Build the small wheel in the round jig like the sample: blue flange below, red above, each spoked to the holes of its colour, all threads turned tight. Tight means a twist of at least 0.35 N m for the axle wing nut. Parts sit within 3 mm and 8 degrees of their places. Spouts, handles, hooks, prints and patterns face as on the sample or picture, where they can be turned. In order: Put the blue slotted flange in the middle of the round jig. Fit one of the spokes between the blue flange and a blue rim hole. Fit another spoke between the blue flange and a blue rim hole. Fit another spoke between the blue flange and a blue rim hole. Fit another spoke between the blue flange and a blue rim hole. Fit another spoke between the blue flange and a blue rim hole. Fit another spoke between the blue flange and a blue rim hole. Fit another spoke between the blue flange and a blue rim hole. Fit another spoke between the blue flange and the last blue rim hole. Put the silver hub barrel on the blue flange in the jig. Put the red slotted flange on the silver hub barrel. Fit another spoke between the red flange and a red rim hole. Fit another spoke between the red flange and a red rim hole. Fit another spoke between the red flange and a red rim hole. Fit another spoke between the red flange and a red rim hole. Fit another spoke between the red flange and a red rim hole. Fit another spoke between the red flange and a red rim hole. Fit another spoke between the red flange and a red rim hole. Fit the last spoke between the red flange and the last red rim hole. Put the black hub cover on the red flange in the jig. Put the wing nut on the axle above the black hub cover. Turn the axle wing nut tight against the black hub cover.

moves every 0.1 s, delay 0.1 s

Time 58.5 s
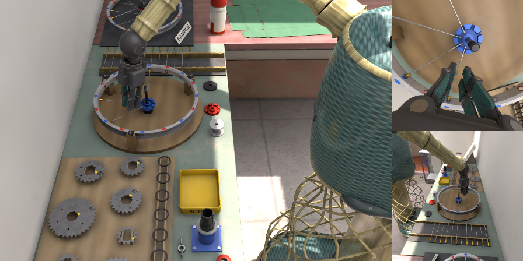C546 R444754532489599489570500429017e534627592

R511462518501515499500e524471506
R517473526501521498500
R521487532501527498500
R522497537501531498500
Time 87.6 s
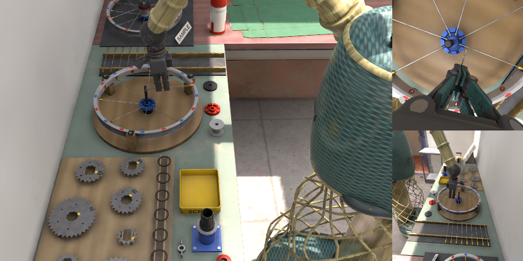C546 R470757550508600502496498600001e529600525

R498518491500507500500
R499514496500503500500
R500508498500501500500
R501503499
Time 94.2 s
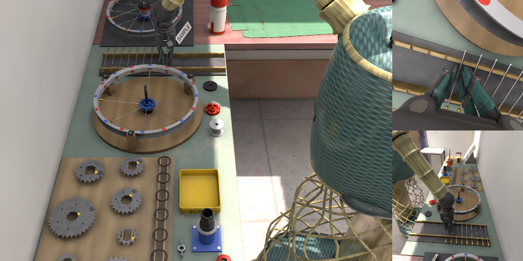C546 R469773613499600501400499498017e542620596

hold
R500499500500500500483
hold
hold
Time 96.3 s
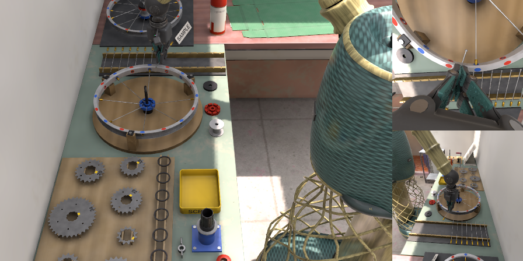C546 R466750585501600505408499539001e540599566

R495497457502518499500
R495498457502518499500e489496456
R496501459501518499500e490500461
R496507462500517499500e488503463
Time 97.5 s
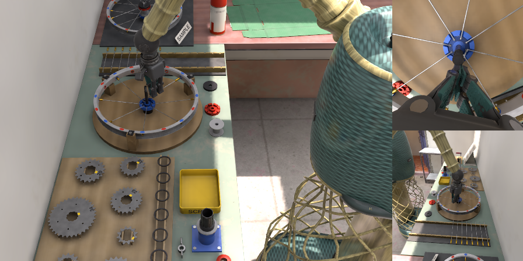C546 R463765555506600507433499575001e524607535

hold
hold
hold
hold
hold
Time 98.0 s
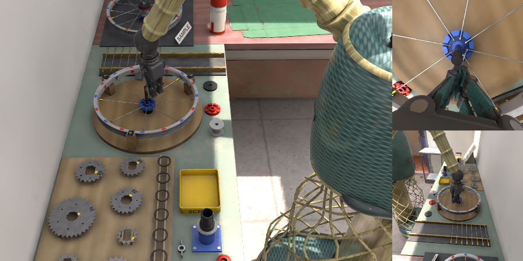C546 R463765555506600507434499575001e524607535

R502500500500499500500
R504500501500498500500
R505500501500498499500
R505500501501498499500
R505500501501498499500
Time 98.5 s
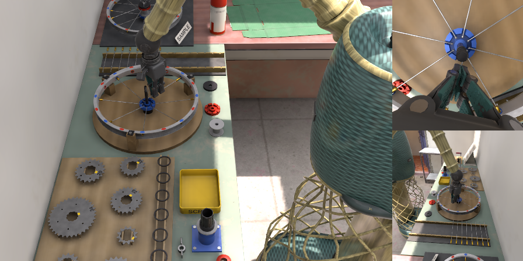C546 R465765556507600507432499574001e525606535

R505500501501497499500
R505500501501497500500
R505500500501497500500
R504501500501498499500
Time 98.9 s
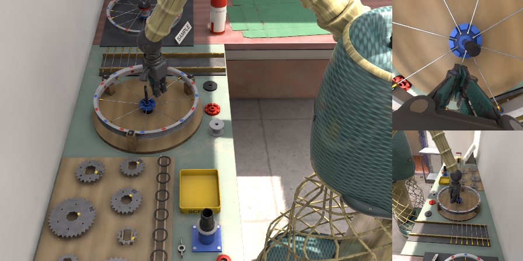C546 R467765556507599509429499571001e525606534

R503503500502498498500
R501505499502499497500
R499504499502500497500
R499503499501500499500
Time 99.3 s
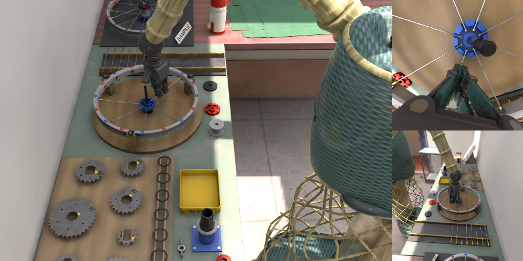C546 R468766556510599512428499569001e523608530

hold
hold
R501501500500500501511
hold
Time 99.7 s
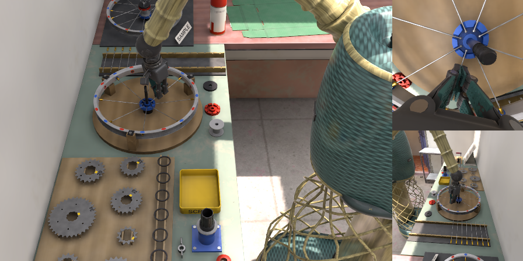C546 R467767556511599513428499569001e523608529

hold
R500499500499500500500
R500499500
hold
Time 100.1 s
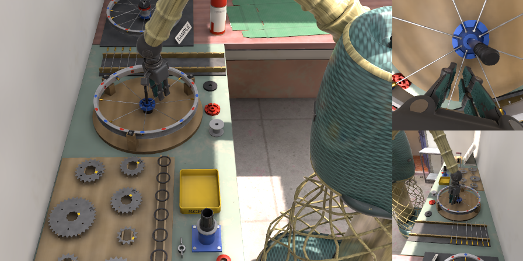C546 R468767556510599512428499569017e523608530

hold
R501496500
R501490500500500500503
R504481497500499500503
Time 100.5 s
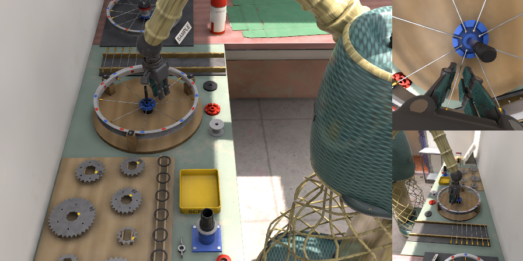C546 R468765556510599512428499569018e524607530

R508474494500497501508e517479500
R515472489499493501500
R523475483498490501508
R531482478498487501500
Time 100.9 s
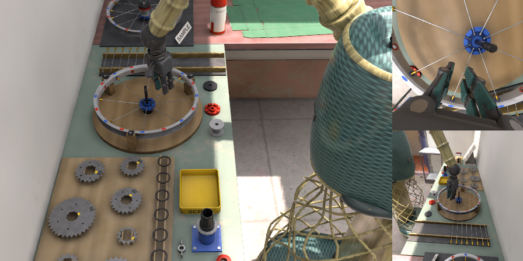C546 R474754552508599512421499562035e533596530

R536490474497484501509
R538496472497483501500
R539499473497483501508
R540499473497483501500e518484505
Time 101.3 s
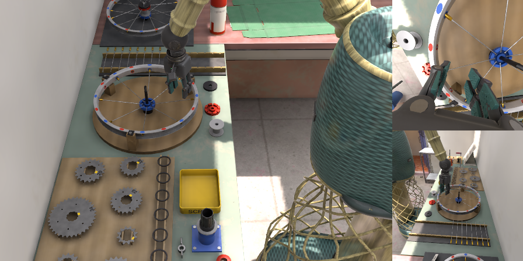C546 R488751542503599510410499543047e541588528

R540499471496483501509e517486507
R539500472496483500500
R539502473496483500506
R535506475496485500500
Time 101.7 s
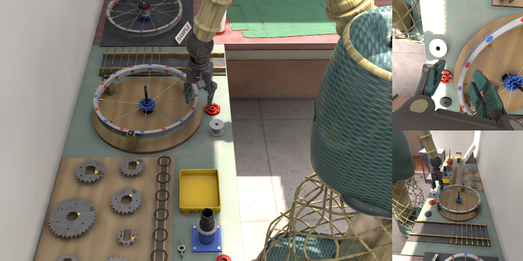C546 R508752528500600505401499515070e549581528

R531513478497487500503
R523521484498490499500
R515526489498493499500
R508526494499496499500
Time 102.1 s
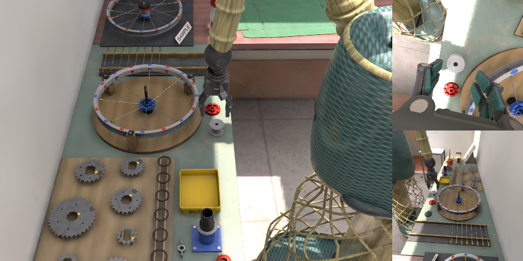C546 R519760521500600502400500499073e544585525

R504522498
R502514499
R501508499
R500503500
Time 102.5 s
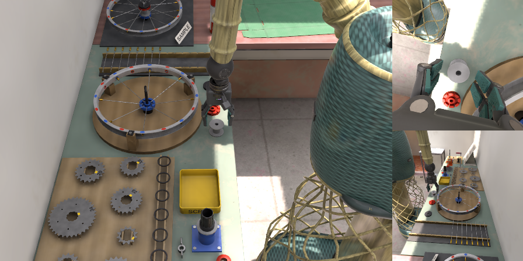C546 R520767520500600501400500498073e538590522

hold
hold
hold
hold
R499503500
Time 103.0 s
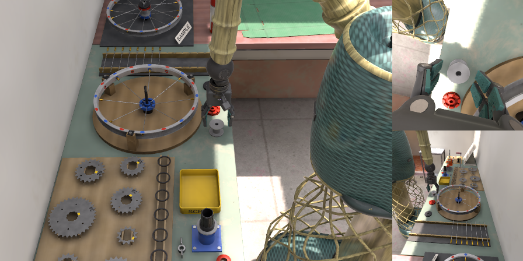C546 R520767520500600501400500498073e538590522

R499506500
R499509500
R499510500
R499508500
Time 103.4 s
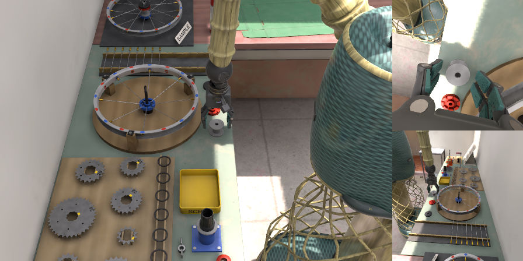C546 R519770520500600501400500498073e536593522

R500505500
R500502500
hold
R500500500500500501468
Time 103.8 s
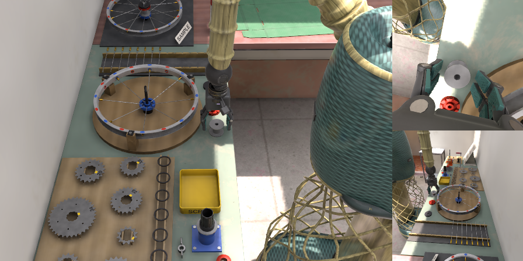C546 R519772521500600501400500498073e534595521

hold
hold
hold
hold
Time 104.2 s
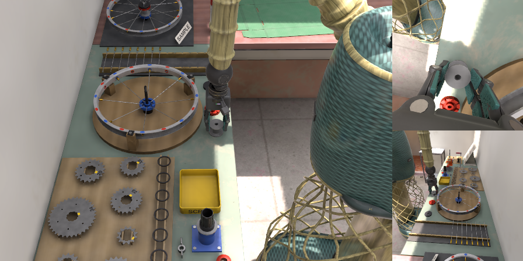C546 R519772521499600501400499498048e534595521

hold
R501496499
R500490499
R499480500
R498471501
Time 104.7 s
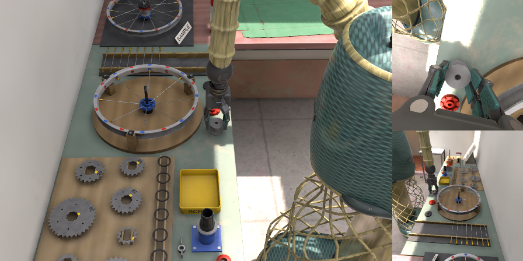C546 R519768520499600501400499498048e538591522

R493463503e532472521
R487459504e535472527
R477462508500499499500e529479527
R468469512e520488525
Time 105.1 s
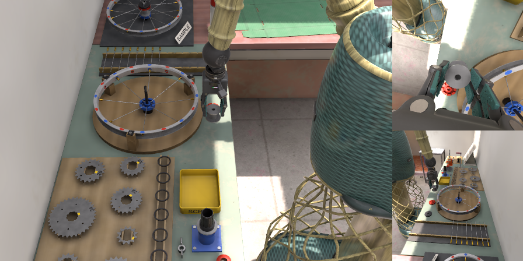C546 R513751523499600501400500497048e551580532

R461477514
R457483515
R455486516
R455487517500500501500
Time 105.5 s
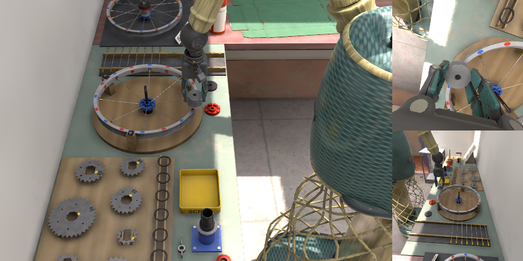C546 R495742529501600501400501497048e553580541

R454488517e492510520
R454488517
R454488517
R454488516
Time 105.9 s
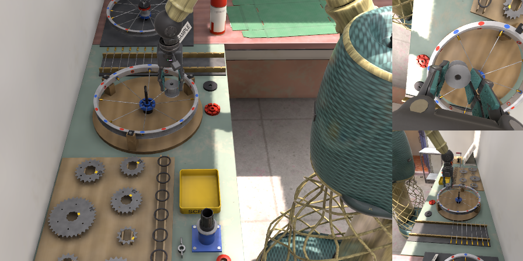C546 R477738536500600501400500497048e550583548

R458491514e486514512
R462495514
R471501511
R481504507
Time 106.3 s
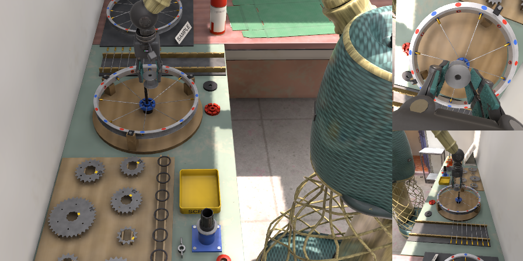C546 R458735543500600501400500497048e542591553

R491505503
R497503500
R500502500
R501501500
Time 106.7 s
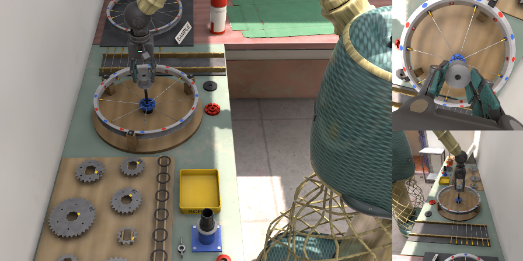C546 R455737544499600501400500497048e540593553

hold
hold
hold
R500500500
R500502501
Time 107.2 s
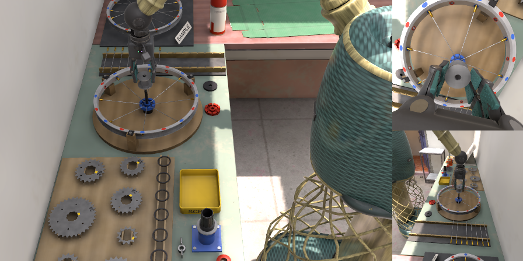C546 R456737544499600501400499497048e540593553

R500505501
R500505500
R500505499
R500505499
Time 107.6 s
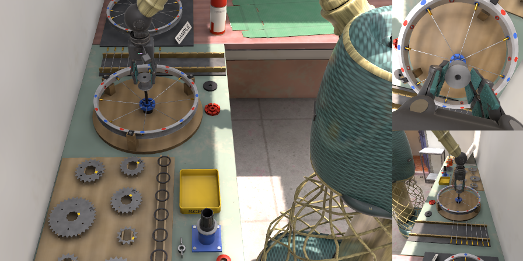C546 R455739544500600501400500497048e539594553

R500505499
R500505500
R500505500
R500505500
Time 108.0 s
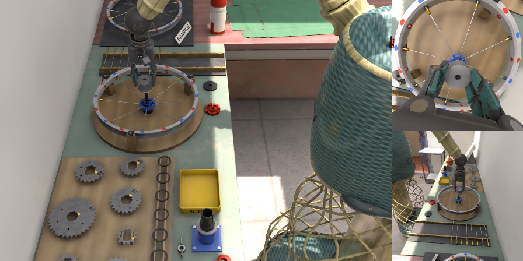C546 R455742544500600501400500497048e538596553

R500505499
R501505499
R501505500
R500505500
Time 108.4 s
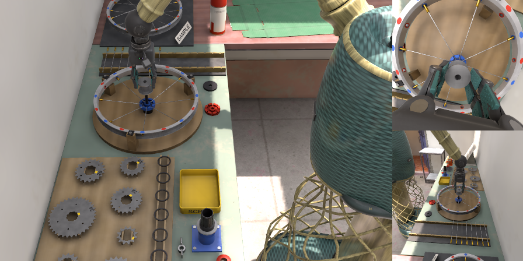C546 R456744544500600501400500497048e536597553

R500505500
R500504499e499504505
Re500503505
hold
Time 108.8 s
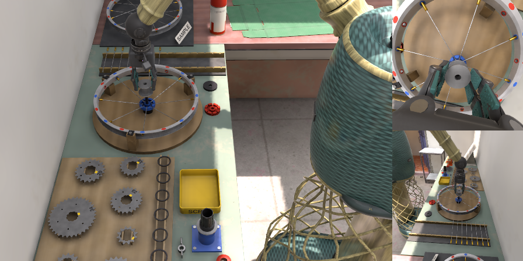C546 R455746544500600501400500497048e536598554

hold
R500502500
R500506500
R500512500
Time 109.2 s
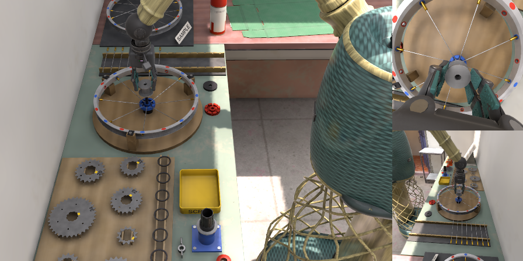C546 R455747544499600501400500497048e535599554

R500517500
R500520499
R500519499
R500516500
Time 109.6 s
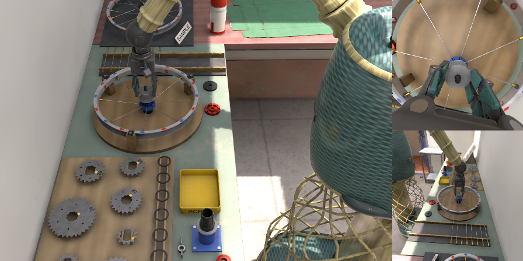C546 R455755544500600501400500497048e531604553

R500512500
R501507500
R501504500
hold
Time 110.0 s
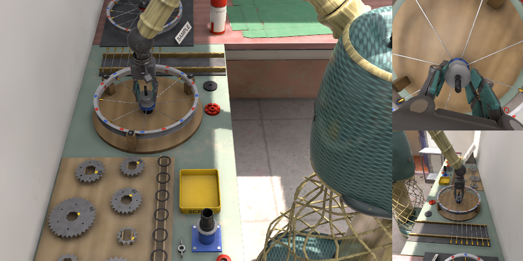C546 R455759544499600501400499497048e529606553

hold
R500500500
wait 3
R500500500500500500520
hold
hold
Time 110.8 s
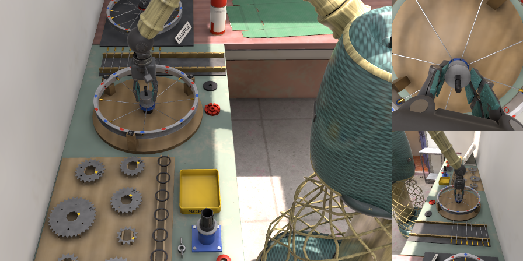C546 R455759544499600501400499497054e529606553

hold
hold
hold
R500496500
R500490500
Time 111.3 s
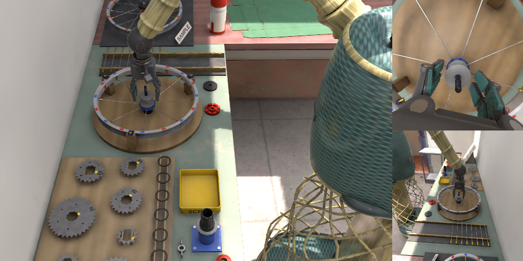C546 R455759544499600501400499497068e529605553

R503480500500498500500
R507471500500496500500
R514466500500490500500
R523468500500484500500e528477518
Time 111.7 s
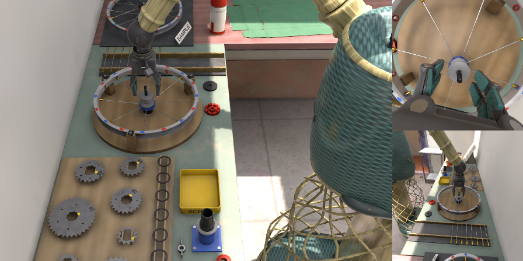C546 R457749544499600501400499493068e536598554

R532479501500478499500e529480524
R539491503500474499503
R542501503499471499500
R543505502499470499500
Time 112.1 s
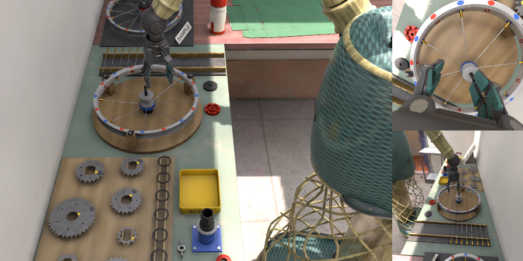C546 R472742545499600501409500458071e548591565

R543507502500470500500
R543507502500470500500e519496521
R543507502500470499500e519498523
R543509503500471499503e517499520
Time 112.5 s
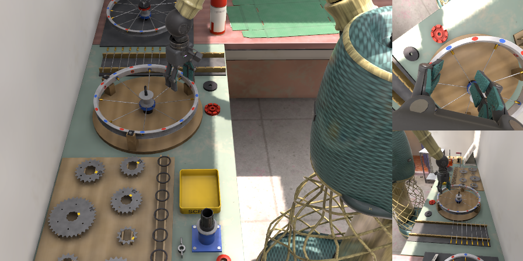C546 R491745547499600500438500422071e557588574

R542512503500472500500e512500516
R540516502501473500500e506501512
R534524501501477499500e494506502
R527532501500481499500
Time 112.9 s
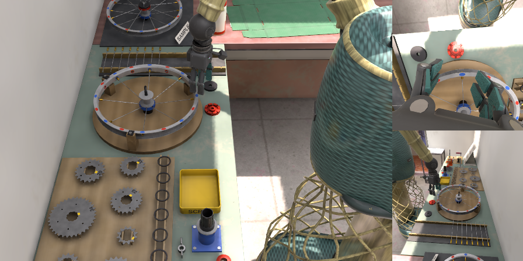C546 R509751548499600501476501403074e559589578

R517537501500488500500
R510539501500493500500
R504535500
R502528500500499500500e468516473
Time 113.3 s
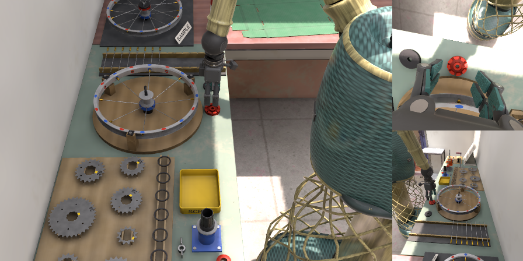C546 R516768549500600500492500400074e544596567

R501518500e479511481
R500509500
R500503500
hold
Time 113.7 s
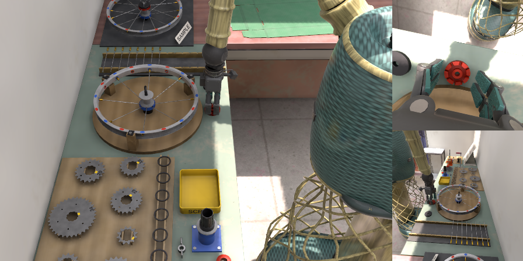C546 R516775549500600500493500400074e538599562

hold
hold
hold
R500504500
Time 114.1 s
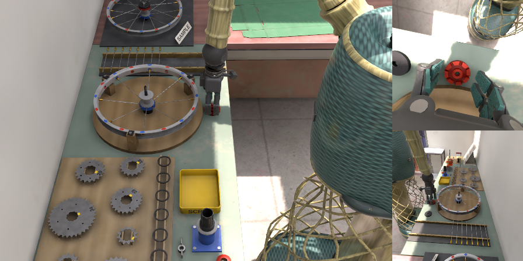C546 R516775549499600500493500400074e538599562

R500508500
R499510500501499500500
R499508500
R500504500
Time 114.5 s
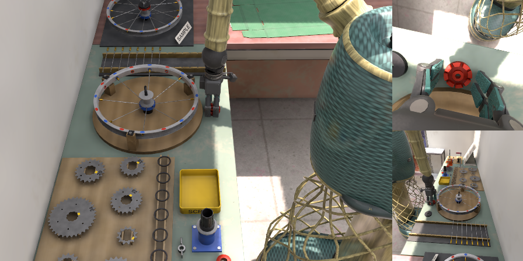C546 R516778549500600501494501400074e534601557

hold
hold
R500500499500500500478
hold
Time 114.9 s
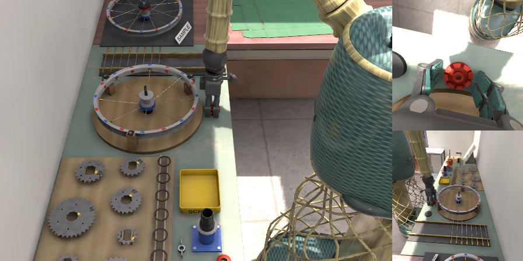C546 R516779549499600501494501400068e533602555

hold
hold
hold
R500500500500500500494
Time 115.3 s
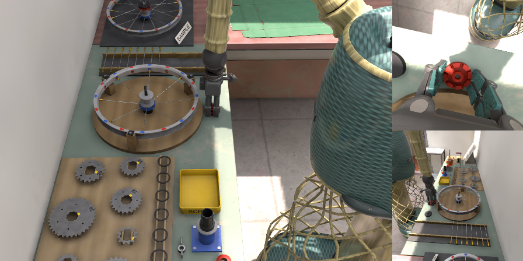C546 R516779549499600501494501400058e533602555

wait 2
R500495500
R500489500
R500477499
R500466499
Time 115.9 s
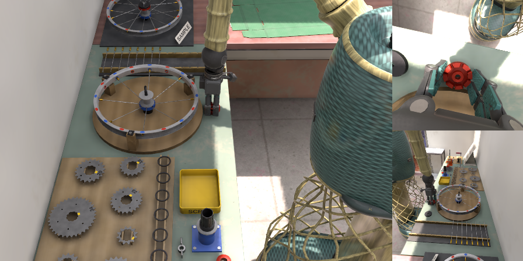C546 R516776549499600501494501400058e539598561

R498456499e551479553
R493451499499501499500e554482552
R484453498499503499500e545487540
R474460497500504500500e531494527
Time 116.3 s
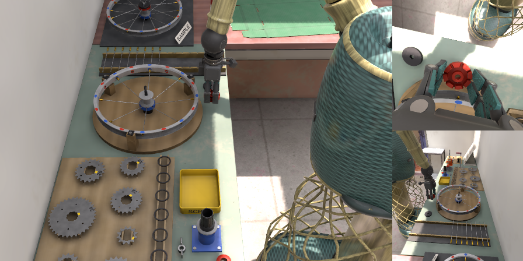C546 R514756549500600501492501400058e560590581

R462470496500505500500
R452478495500506500500
R447487496500507500500e483511499
R445493496500508500500e477515496
